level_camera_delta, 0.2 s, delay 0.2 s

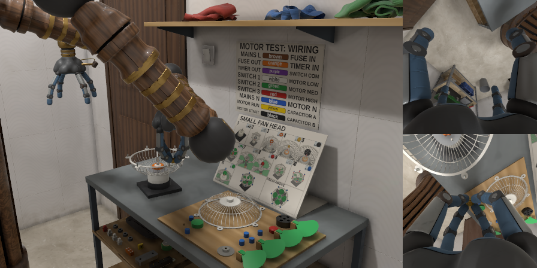R -103 445 1218, 0 100 0, 78 0 -63, 14, tips 0 -16 178, 17 0 175, 0 18 179, -18 0 175. L -573 310 1639, 0 100 0, 77 0 -64, 195, tips 0 110 179, 110 0 179, 0 -110 179, -110 0 179. Base. Camera 634, 0 28 96, 100 1 0

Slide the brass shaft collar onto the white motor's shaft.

R456495596501498500486t500507496i497500498m500490494r503500498 L500500501500500500500 B500500500
